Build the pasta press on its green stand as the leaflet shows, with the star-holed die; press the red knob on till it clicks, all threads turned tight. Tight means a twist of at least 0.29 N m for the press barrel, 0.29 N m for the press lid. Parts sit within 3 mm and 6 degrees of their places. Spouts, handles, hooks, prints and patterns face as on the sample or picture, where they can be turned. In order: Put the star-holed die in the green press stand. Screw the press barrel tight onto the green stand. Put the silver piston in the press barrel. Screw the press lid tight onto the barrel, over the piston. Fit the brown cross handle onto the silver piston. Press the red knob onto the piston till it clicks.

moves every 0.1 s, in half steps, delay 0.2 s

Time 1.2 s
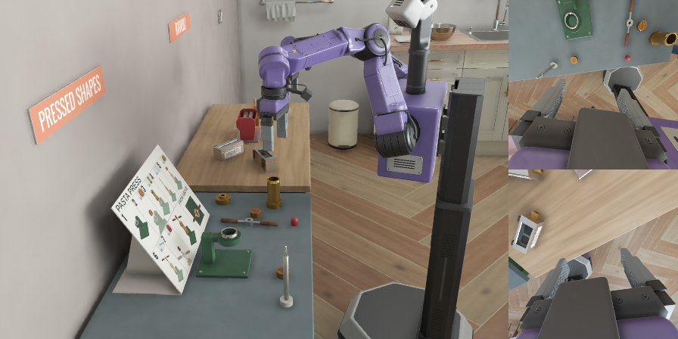C525 R534658789500600500539500592094e599592737 L510626568500600500540500592094e582568612

hold
R500496500 L500496500
R500486500e500486500 L500486500e500486500
R500470500e500468500 L500470500e500468500
R500452500e500452500 L500452500e500452500
R501440498e500446500 L501440498e501446498
R500436500e502446501 L501436498e502446497
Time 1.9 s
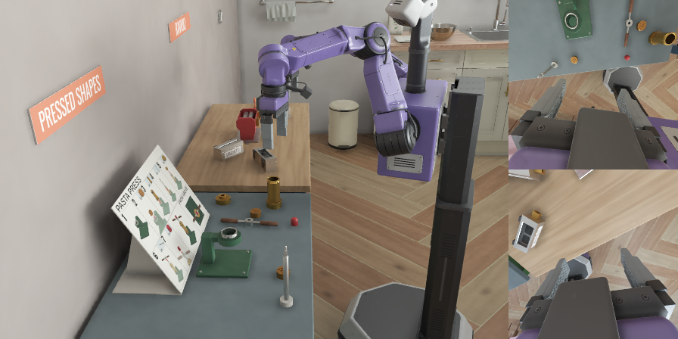C525 R534654789500600500539500592094e599588737 L510622568500600500540500592094e582563612

R500440500e500446500 L500440500e501446498
R500444500e500448500 L500444500e501448498
R500450500e500448500 L500448500e500450500
R500450500e500450500 L500452500e500450500
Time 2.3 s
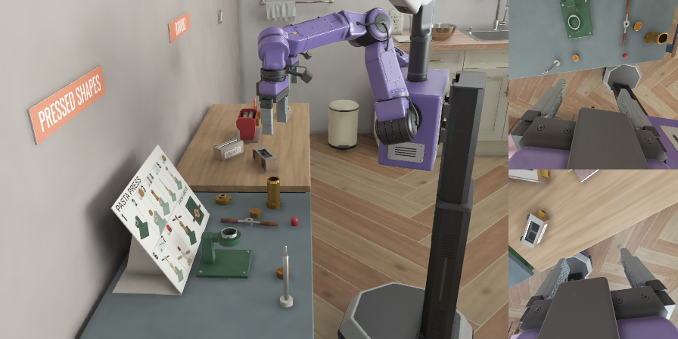C525 R534643789500600500540500592094e599578737 L510612568500600500540500592094e582554612

R502450501e500450500 L500452500e500450500
R500450500e500450500 L500450500e500450500
R500450500e500450500 L500448500e500450500
R500452500e500450500 L500452500e499450502
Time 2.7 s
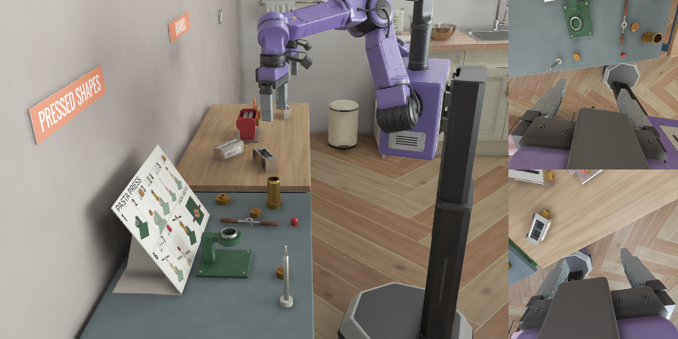C525 R534633789500600500539500592094e599569737 L510601568500600500540500592094e582545612

R500462500e498450499 L500462500e498452503
R501478498e498466499 L500478500e498466503
hold
hold
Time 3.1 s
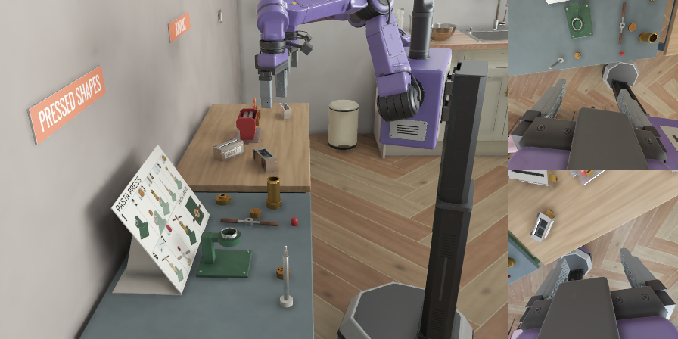C525 R534626789500600500539500592094e599561737 L510595568500600500540500592094e582536612

hold
hold
hold
B500500498
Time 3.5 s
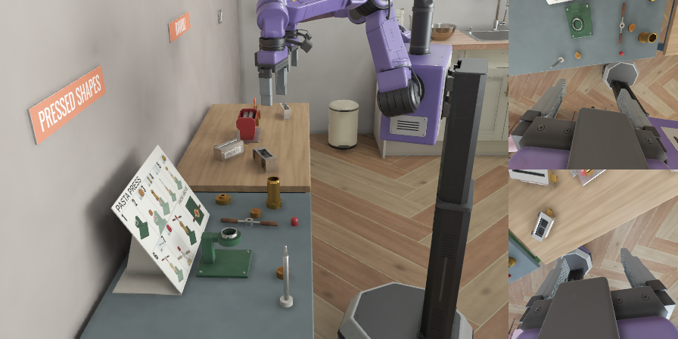C525 R534626789500600500539500592094e599561736 L510594568500600500540500592094e582536612

B502500490
B505500476
R502500504 B508500460
L500498507 B511499446
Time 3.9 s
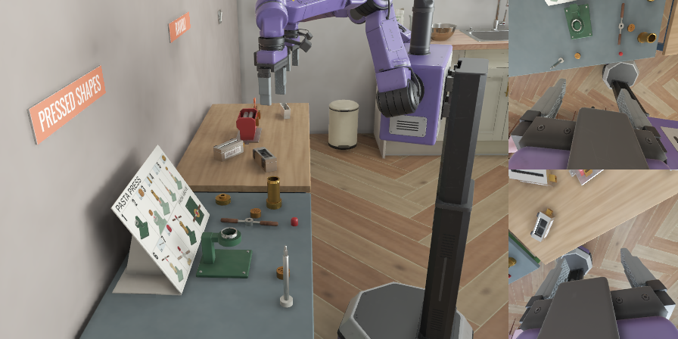C525 R538626791500600500542500591094e601561738 L508594571500600500542500591094e580536614

L498498509 B513499435
R504502505 B515499427
R503500502 B515499423
B516499421
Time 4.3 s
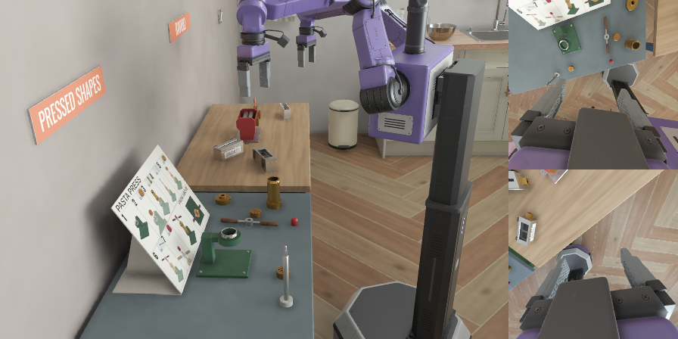C525 R565626812500600500559500581094e614560745 L492594602500600500559500581094e573536627

B515499424
B515499429
B513499438
B510499449
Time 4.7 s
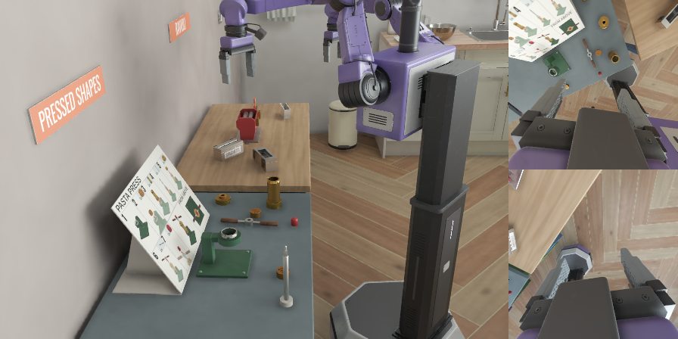C525 R597626826500600500574500567094e632560751 L482594636500600500574500567094e566536644

B507500464
R498496496 L500500493 B504500479
R496496495
R494498495 L499500492
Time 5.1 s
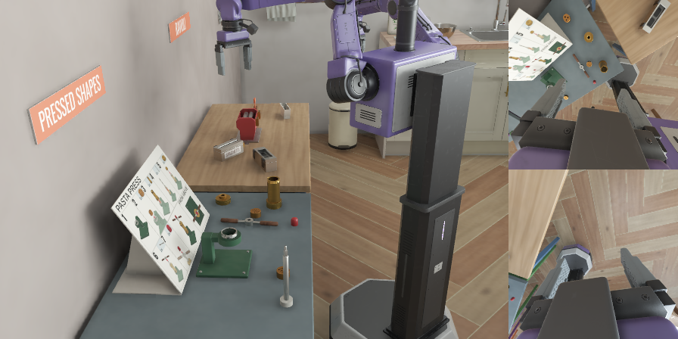C525 R612626831500600500580500560094e642560753 L481594652500600500580500560094e564536654

hold
hold
hold
hold
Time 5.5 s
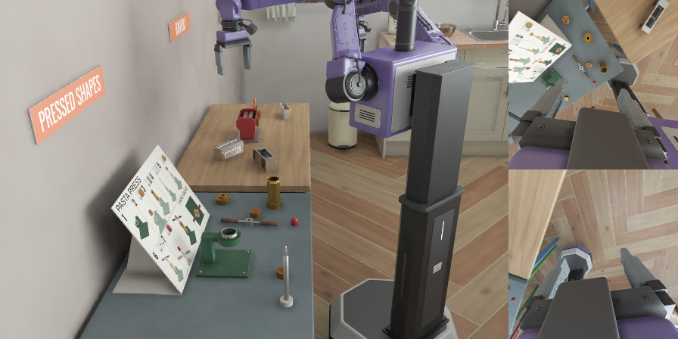C525 R612626830500600500580500560094e642561752 L480594651500600500580500560094e565536653

L488514499500490500500
L474532498499480502500
L457554498497468500500
L444566501496462502470
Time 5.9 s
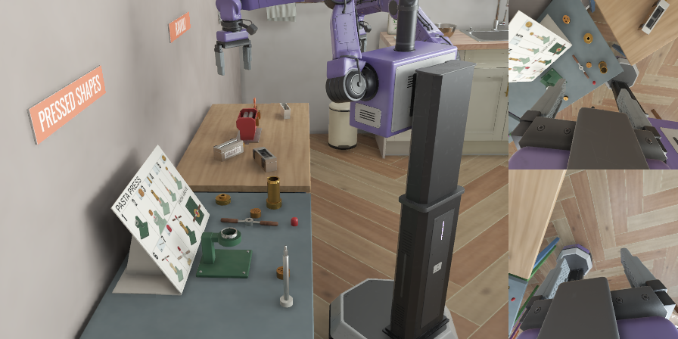C525 R612626830500600500580500560094e642561752 L478597650500600500576501565094e563536654

L437574501496456502500
L436576500498454503500e432532532
L437576498498452503500
L438576496498454503500
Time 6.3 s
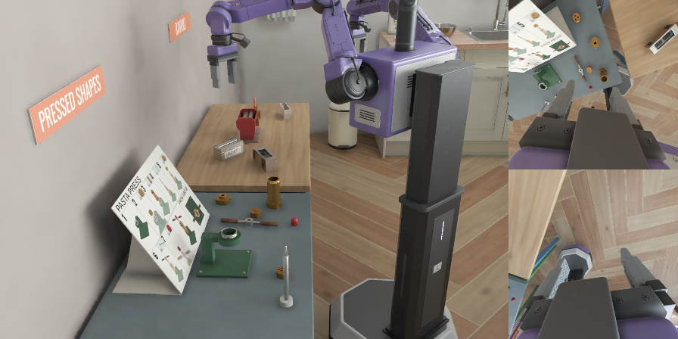C525 R612626830500600500580500560094e642560752 L469609651500600497559502581064e552540659

L438576499496454505500
L436576500496454505500
L436576500496452505500
L436576500498452506500e433554517
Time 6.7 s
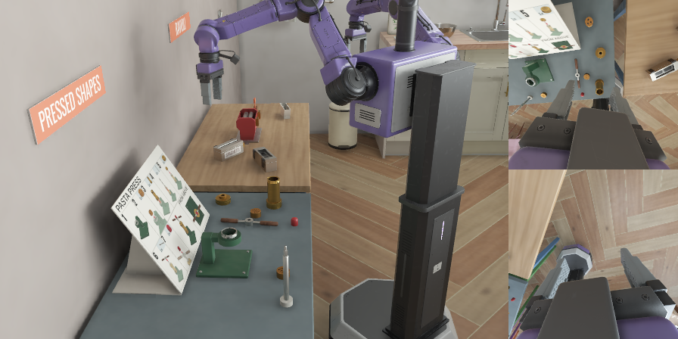C525 R612626830500600500580500560094e642560752 L458622650499600495533505594064e539548663

L438576499498454506500e435558517
L437576501498454506500
L437576501498454506500
L436576500498454506500
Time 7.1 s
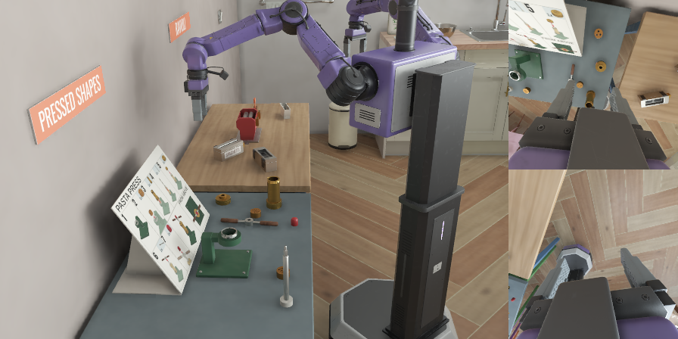C525 R612626830500600500580500560094e642560752 L447636650498600493505507600064e527557666

L436576500498454506500
L436576500498454506500
L437578501498454506500
L443578500500454507500
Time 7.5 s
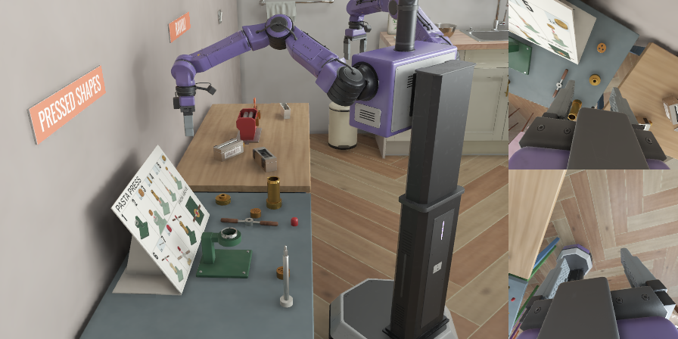C525 R612626830500600500580500560094e642560752 L435649650498600491476509597064e516569664

L453582500498454509500e459580492
L464584501498454509500e468578496
L480592500498454509500
L492594501498454509500
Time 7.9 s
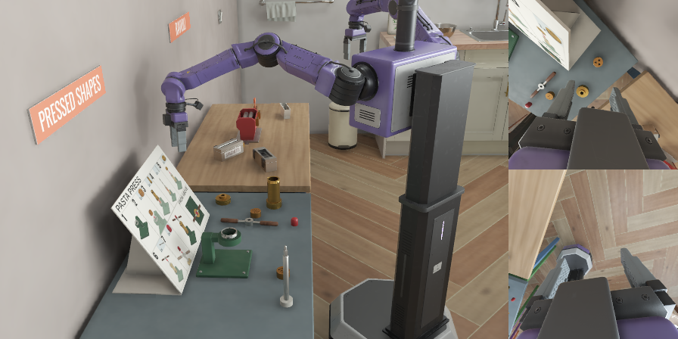C525 R612626830500600500580500560094e642560752 L426664650497599489450508586064e508584662

L497598500498454509500
L499598502498454509500
L500598500500454507500
L500598500500454507500
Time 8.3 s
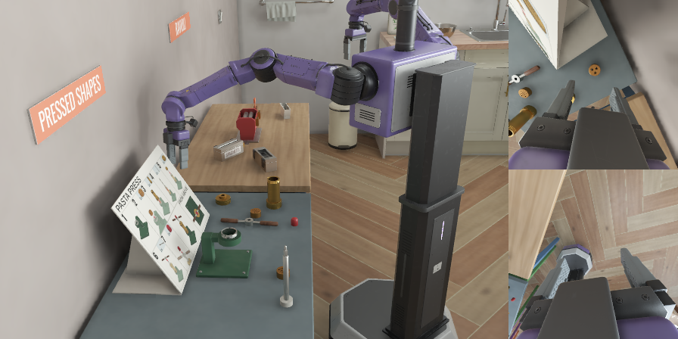C525 R612626830500600500580500560094e642560752 L425681650496599486427506568064e505595662

L500596500500454510500
L501594498498456509500
L500582500498462509500e497572483
L500564500501470506500e499562482
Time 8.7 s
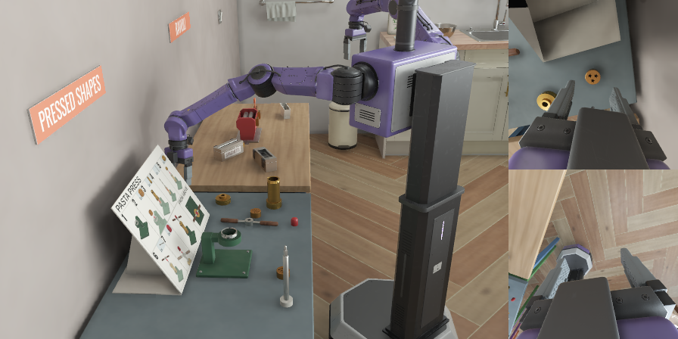C525 R612626830500600500580500560094e642560752 L425698650495599484410503544064e504608660

L498538499501482506500e500536490
L500516497
hold
L502498501500500500500
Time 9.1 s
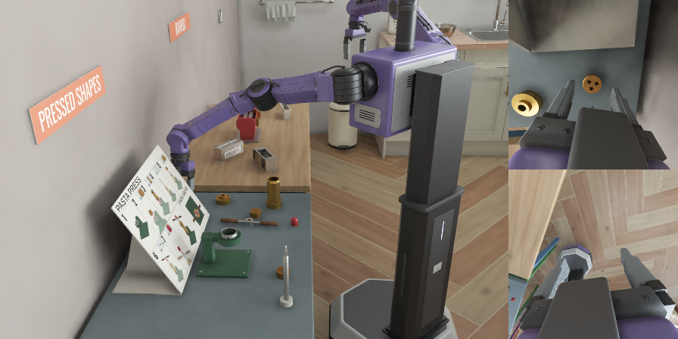C525 R612626830500600500580500560094e642560752 L425707649494598483405500531064e503616657

hold
hold
L500508497
L500514497
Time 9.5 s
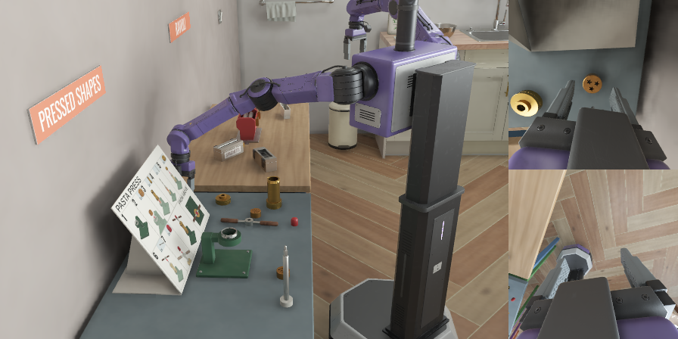C525 R612626830500600500580500560094e642560752 L425707650495598483405500531064e504616657

L501522496
L501524496
L499524494
L498520496
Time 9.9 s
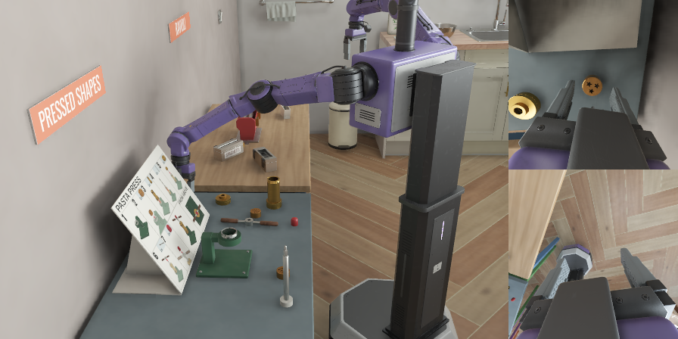C525 R612626830500600500580500560094e642560752 L425710649495598483405500531064e503619655

L500512497
hold
hold
L500500500500500500460
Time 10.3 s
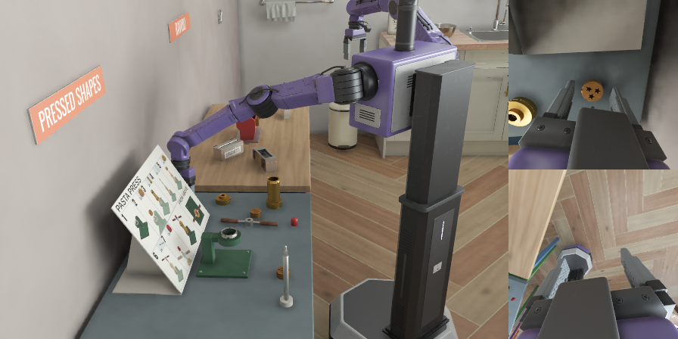C525 R612626830500600500580500560094e642560752 L425713648495598483405500531064e503621653

L500500500500500500460
L500500500500500500460
L500500500500500500463
L500496500
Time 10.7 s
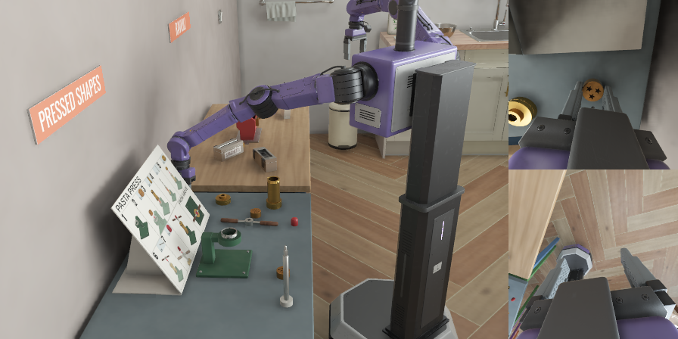C525 R612626830500600500580500560094e642560752 L425713648495598483405500531037e503621653

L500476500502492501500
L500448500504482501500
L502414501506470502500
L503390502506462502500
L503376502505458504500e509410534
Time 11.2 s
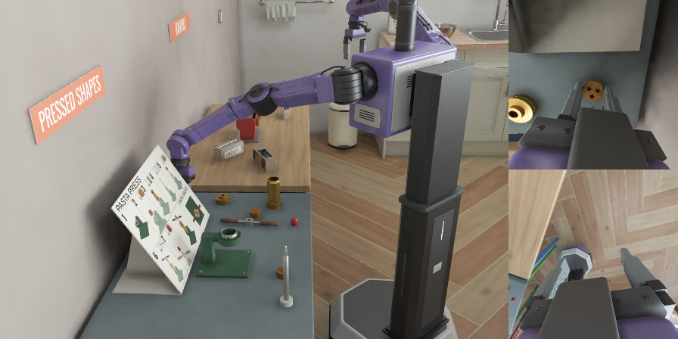C525 R611626830500600500580500560094e642560752 L425708648495599485403499525037e503614657

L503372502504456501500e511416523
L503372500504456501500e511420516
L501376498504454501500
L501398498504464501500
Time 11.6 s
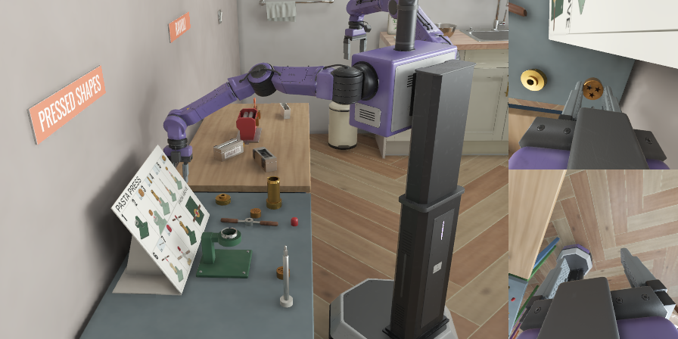C525 R612626830500600500580500560094e642561753 L425687649497599487400497500002e504599661

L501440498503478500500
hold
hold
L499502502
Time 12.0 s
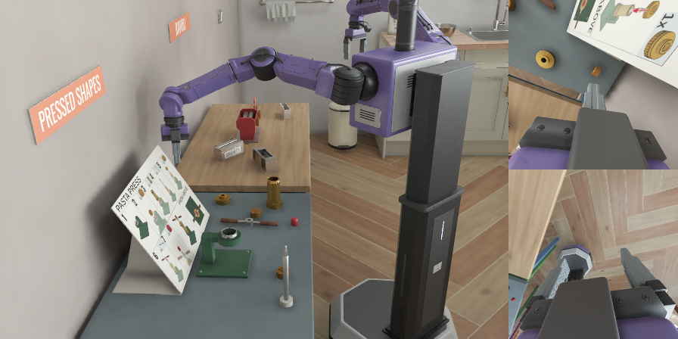C525 R612626830500600500580500560094e642560752 L426671649499599490402497480000e506590661

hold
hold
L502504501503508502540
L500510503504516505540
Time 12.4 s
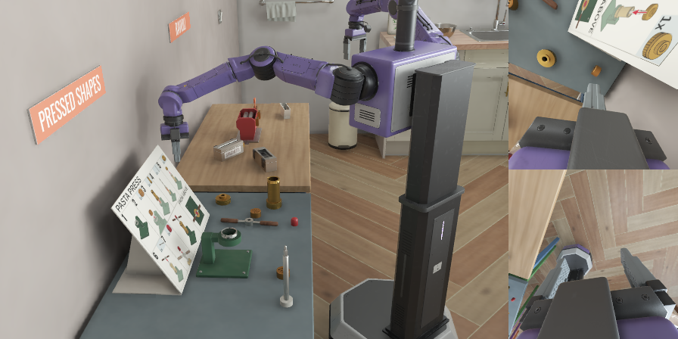C525 R612626830500600500580500560094e642560752 L425671649499599489402497480000e505590661

L500516507506526509540
L500520510506532512528
L500522513508538513500
L502524511508540516500
